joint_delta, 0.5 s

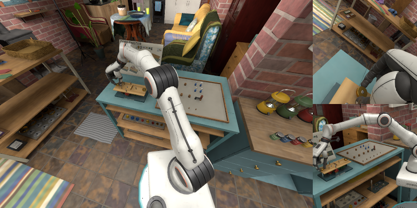R joints -23 42 62 15 65 -80, 699 396 92, -1 -1 -100, 32 95 -1, 11, tips 19 45 177, 23 91 178, 10 63 99, -14 59 88, -31 57 80. Torso joints 434. Base. Head -6 51. Camera 18 150 645, 62 -6 -78, -10 -100 0

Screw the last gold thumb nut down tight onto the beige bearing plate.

R500500500499500501504t488499500i512502500m500500499r500500500l500500500 B500500500 E500500
